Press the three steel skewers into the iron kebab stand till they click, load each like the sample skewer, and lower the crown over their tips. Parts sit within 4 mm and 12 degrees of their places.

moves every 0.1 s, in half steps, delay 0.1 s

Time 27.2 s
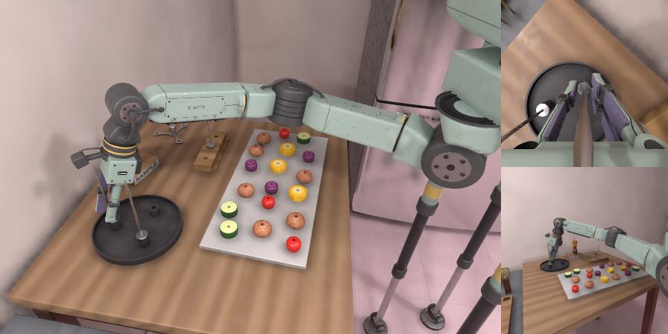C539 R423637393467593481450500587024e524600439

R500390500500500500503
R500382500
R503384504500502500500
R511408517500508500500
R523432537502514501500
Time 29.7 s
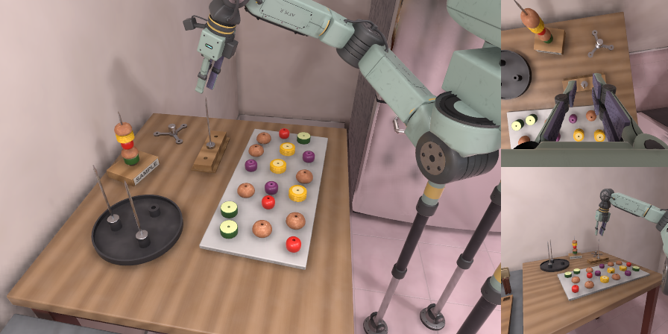C539 R472601465465593512534500594027e572584479

R500604500500502500500
R500610500
R500618500
R500618500
R500600500
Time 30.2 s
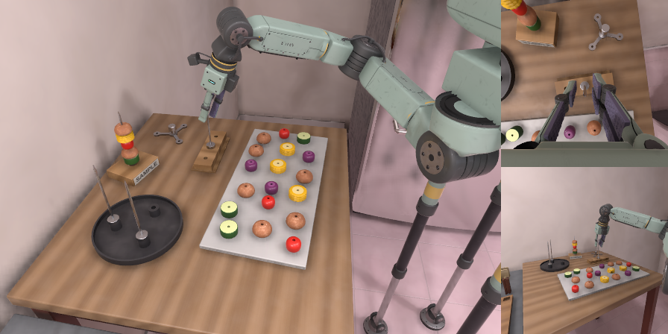C539 R472625465465593513535500594027e575596483

R500578500
R502542501
R502516501
hold
R500500500500500500473
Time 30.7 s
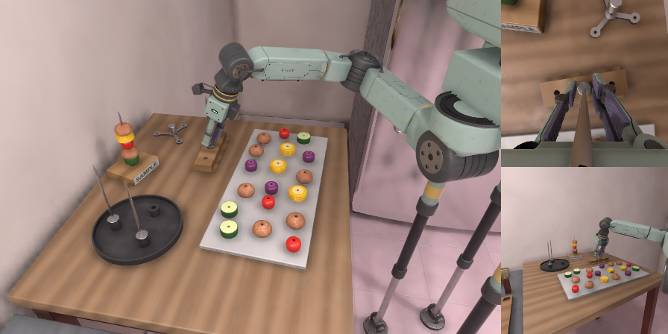C539 R472642465465593513535500594027e577605485

R500500500
hold
hold
hold
hold
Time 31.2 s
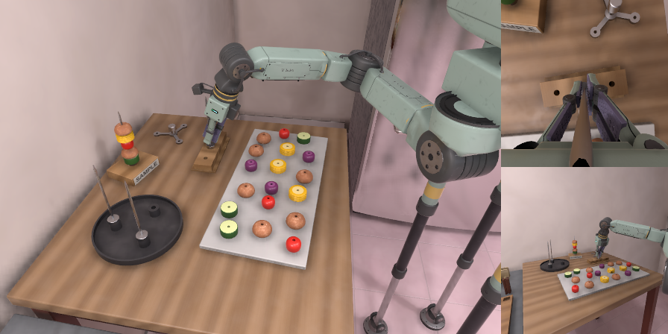C539 R472642465465593513535500594005e577605485

hold
hold
hold
hold
hold
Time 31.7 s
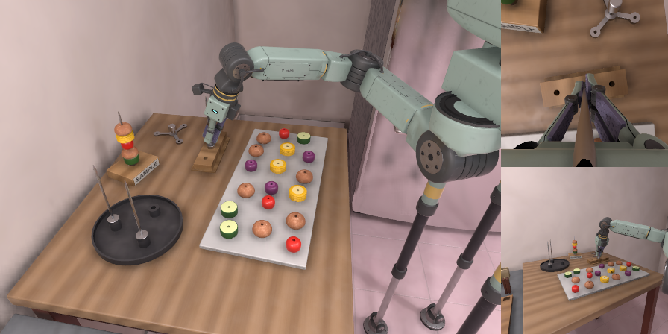C539 R472642465465593513535500594004e577605485

hold
R498478499
R498456495
R491448479
R481456460
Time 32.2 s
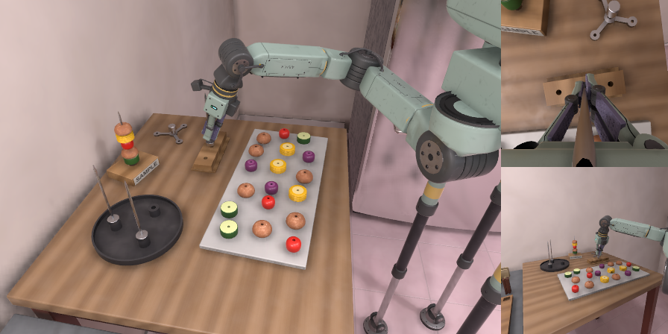C539 R472638464465593513535500594004e576602485

R468476433e449482477
R460492413e436488471
R455504401e428492464
R454506403e428496461
R454506403e430496458
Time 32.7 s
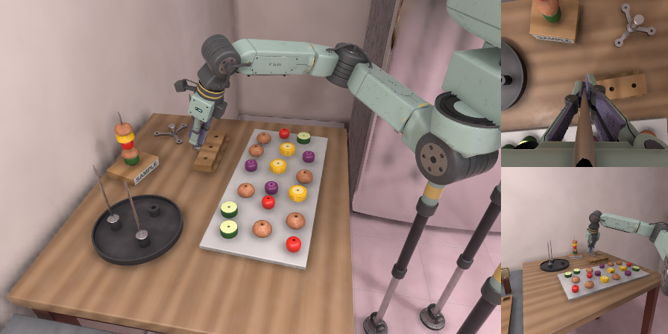C539 R462632444465593513535500594004e559598476

R456506404
R455506401
R455504401
R456504404
R456506404
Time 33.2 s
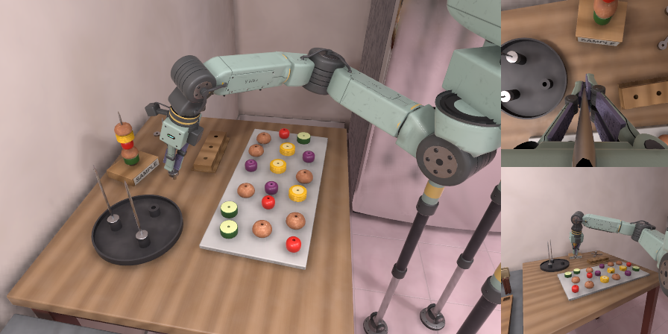C539 R452634422465593513535500594004e545596466

R462506418
R470508437
R484504466
R493502487
R500500500
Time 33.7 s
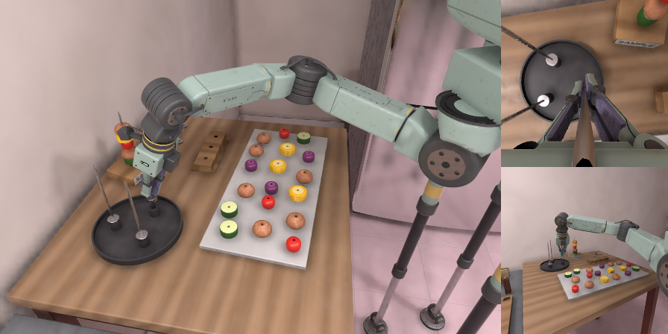C539 R443636403465593513535500594004e533595452

hold
hold
hold
R500502500
R501506498501498498500
R501510498
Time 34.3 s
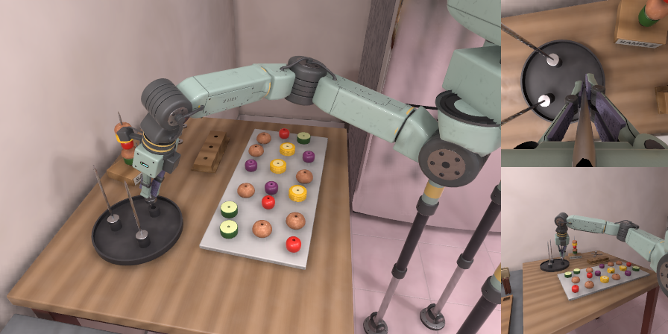C539 R443636403465593513535500594004e533595452

R500512500
R500514500
R502514501
R500510500
R500504500
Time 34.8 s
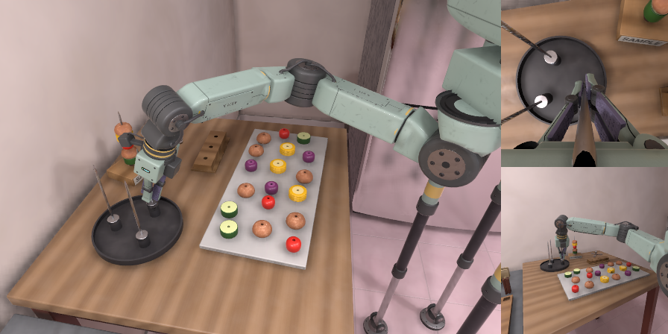C539 R443639403465593513534500594004e533597453

R500500500
hold
R500500500
R500508500
R500518500
R500526500
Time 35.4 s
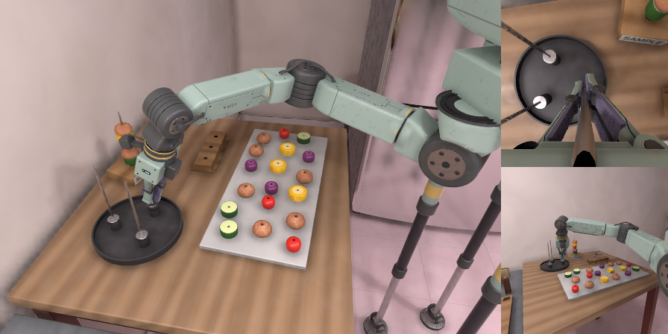C539 R443641403465593513534500594004e533598453

R500528500
R500538500500500500500
R500542500
R499530502
R497518501
